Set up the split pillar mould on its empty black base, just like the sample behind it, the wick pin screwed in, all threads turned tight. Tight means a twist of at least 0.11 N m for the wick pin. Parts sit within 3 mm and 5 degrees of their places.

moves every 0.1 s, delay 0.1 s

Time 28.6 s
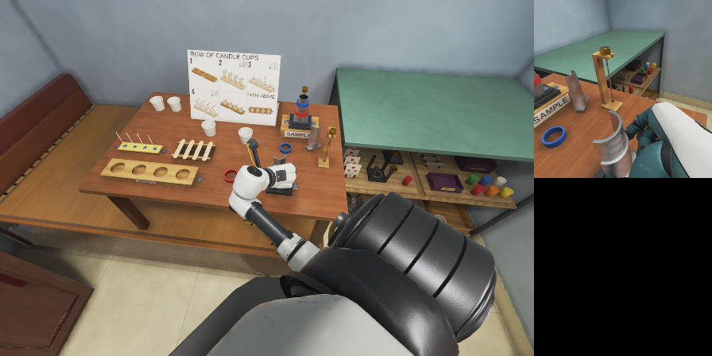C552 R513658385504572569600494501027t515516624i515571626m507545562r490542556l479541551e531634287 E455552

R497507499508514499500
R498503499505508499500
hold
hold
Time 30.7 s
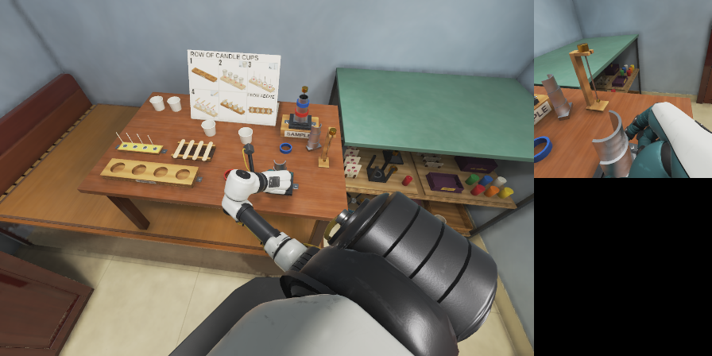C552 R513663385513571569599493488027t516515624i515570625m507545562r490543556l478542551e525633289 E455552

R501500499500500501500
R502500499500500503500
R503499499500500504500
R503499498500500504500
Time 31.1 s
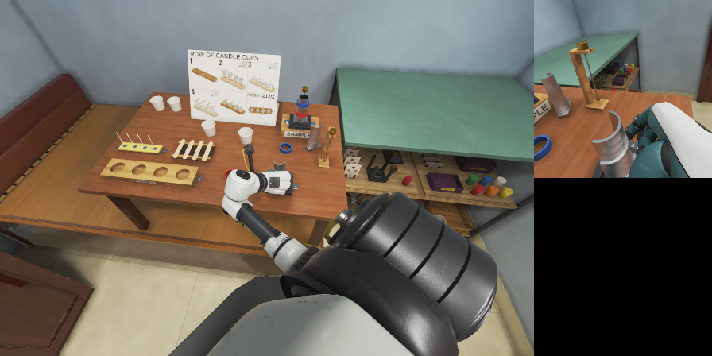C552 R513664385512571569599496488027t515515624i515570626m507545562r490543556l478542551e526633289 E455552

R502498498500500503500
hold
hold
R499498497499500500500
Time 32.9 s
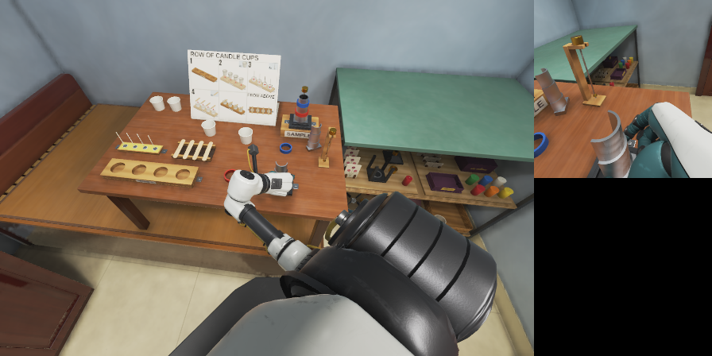C552 R514665383509572569599499488032t516512624i515573626m507545563r490543556l478542551e528634288 E455552

Rt499495500r500499504l500499503
Ri500505500m500500506r500499503l501498506
Rm499500506r500499505
Rt500502500l500500503
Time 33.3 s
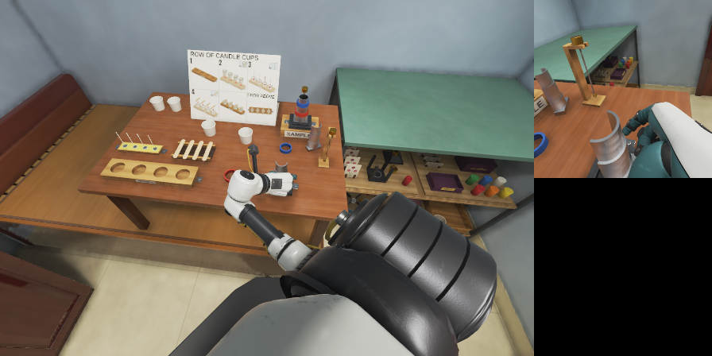C552 R514665383509572569599499488046t515505625i515588626m507543570r490541561l478540556e528634288 E455552

Rm500500503r500500504l500500502
hold
Rm500500501
Rr500500501
hold
R499498498
R498492493
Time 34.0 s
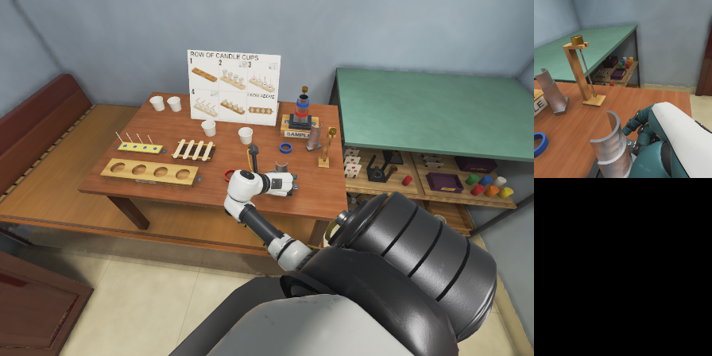C552 R514665383509572569599499488044t515506625i515587626m506543574r490540566l478539559e528634288 E455552

R498484487
R497474481499500500500
R497466480499499500500
R497456487497496500500
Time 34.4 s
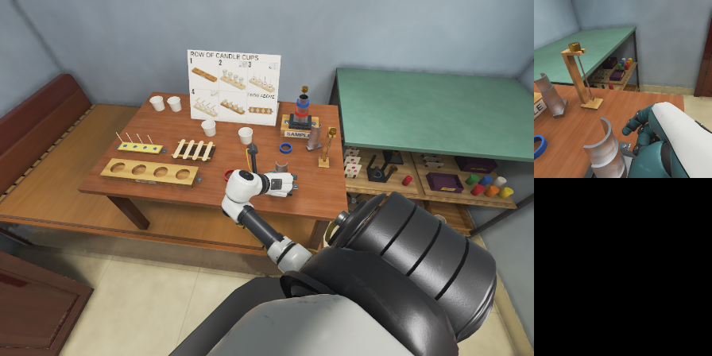C552 R513658378509573568599499488044t515506625i515587626m506543574r490540566l478539559e528634284 E455552

R498451498495492500500
R495450515492487500500
R491457528489483499500
R485468541486479498500
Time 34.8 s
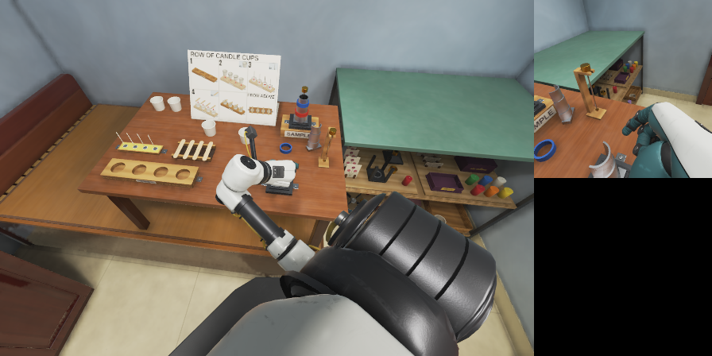C552 R512640380500578562600499501044t515506625i515587626m506543574r490540566l478539559e529632293 E455552

R482479549485477497500
R480489552485476496500
R480495552485475496500
R480500552486475494500
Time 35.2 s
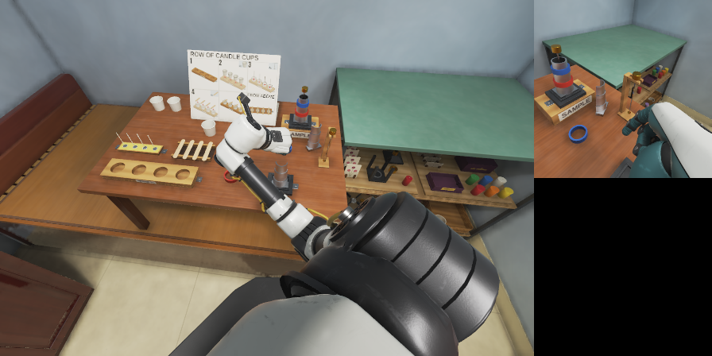C552 R504633398487590542595499533044t515506625i515587626m506543574r490540566l478539559e527624311 E455552

R480502553486475493500
R480506551487475492500
R480507547489477492500
R484508536492481492500
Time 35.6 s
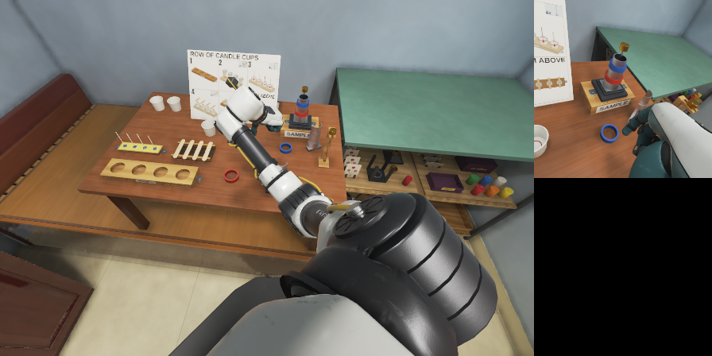C552 R497636418485597518578500563044t515506625i515587626m506543574r490540566l478539559e517613326 E455552

R489505524495487494500
R495503511498493497500
hold
hold
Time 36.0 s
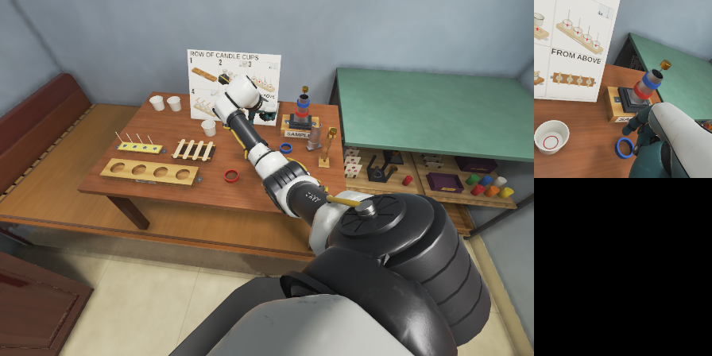C552 R494638427490599509567500574044t515506625i515587626m506543574r490540566l478539559e512607330 E455552

hold
R499499499500500500500
hold
hold
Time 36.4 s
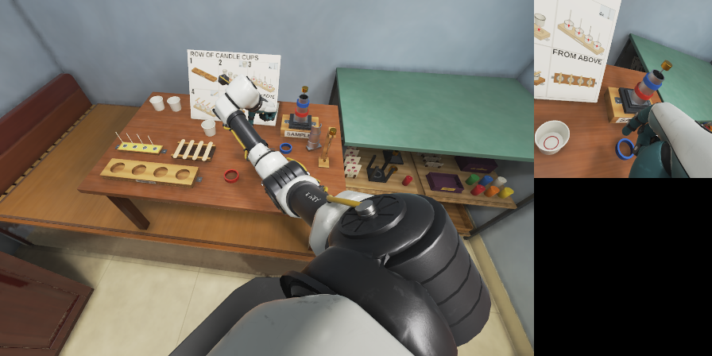C552 R493638427490599509567500574044t515506625i515587626m506543574r490540566l478539559e512607330 E455552

hold
B502501497
B508502487
B517504473
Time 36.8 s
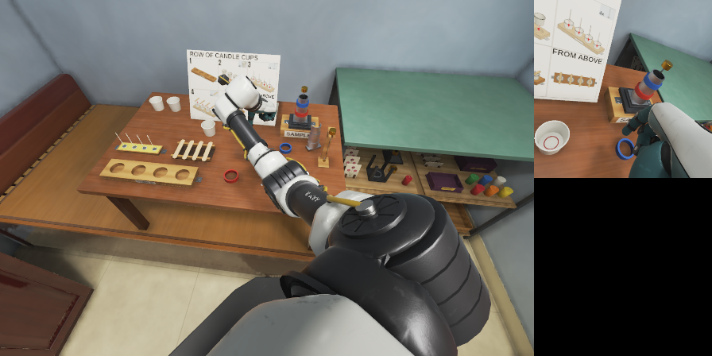C552 R493638427489599509567500574044t515506625i515587626m506543574r490540566l478539559e511607330 E455552

B526505459
B534506447
R497500501 B540507437
B544508430
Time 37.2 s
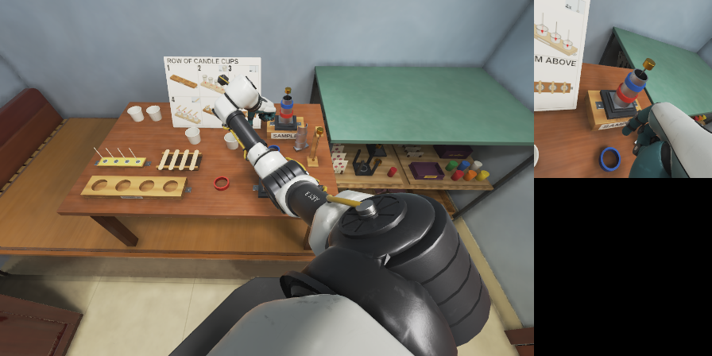C552 R493638427489599510567500574044t515506625i515587626m506543574r490540566l478539559e511607330 E455552

B545508428
B545508429
B543508432
B538507440
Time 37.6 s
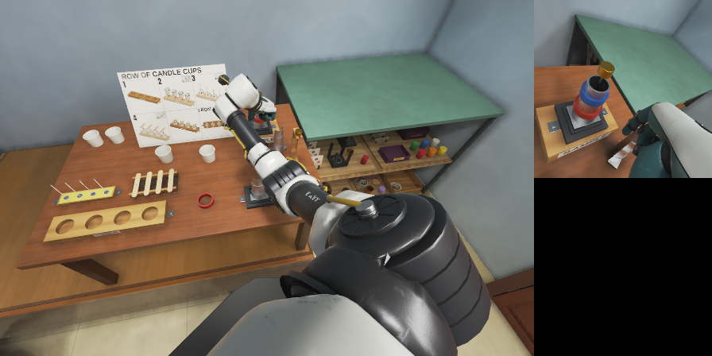C552 R494638427490599509567500574044t515506625i515587626m506543574r490540566l478539559e513607330 E455552

B532506449
B524504462
B516503475
hold
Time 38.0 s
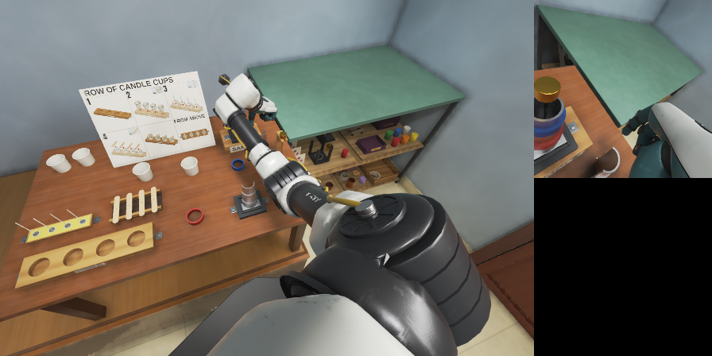C552 R494638426489599509567500574044t515506625i515587626m506543574r490540566l478539559e514607329 E455552

hold
hold
hold
hold
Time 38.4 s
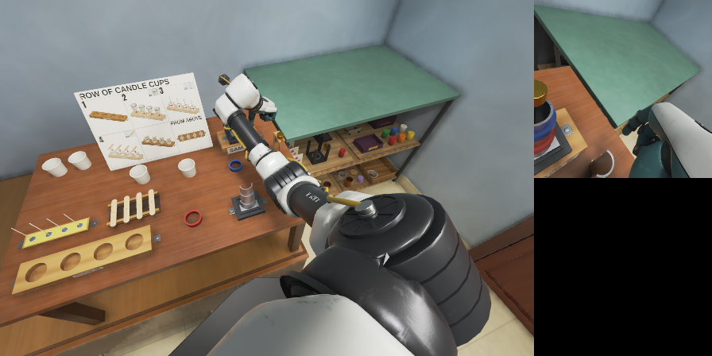C552 R493638427489599509567500574044t515506625i515587626m506543574r490540566l478539559e512607330 E455552

hold
hold
hold
hold
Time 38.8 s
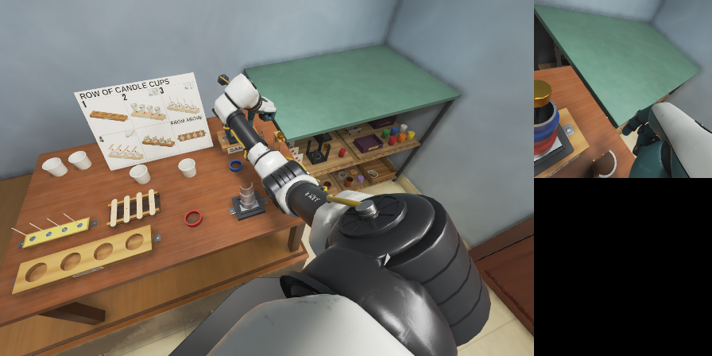C552 R493638427490599509567500574044t515506625i515587626m506543574r490540566l478539559e512607330 E455552

hold
hold
R500503499497500497500t500504500i500496500
R500508499495500494500
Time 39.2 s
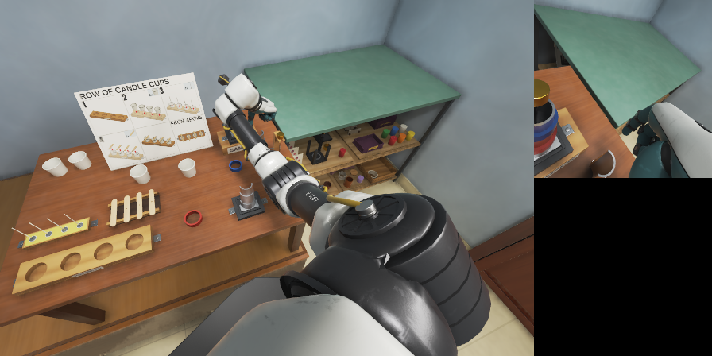C552 R494639427491599508567500574043t515507625i515587626m506543574r490540566l478539559e511607330 E455552

R500511499494501492500i500496500
R501509499494501493500t500501500i500499500
R501504499496500495500t500506500i500494500m500500499r500500499l501500499
Rt500501500i500498500m500501500r500500499l501500500
